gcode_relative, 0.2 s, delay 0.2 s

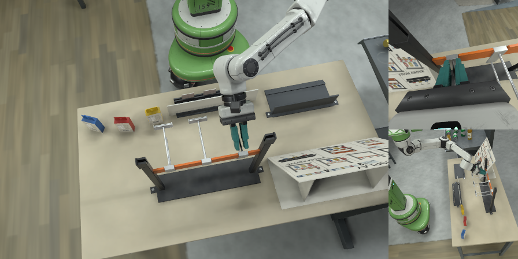R 974 -99 1015, 80 0 -60, -1 -100 0, 15. Base. Camera 1240 -252 1842, -38 3 -92, 19 98 -5

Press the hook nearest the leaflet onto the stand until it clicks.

G91 G1 X-0.7 Y-0.1 Z-1.3 A0.0 B0.0 C0.0 S0.0
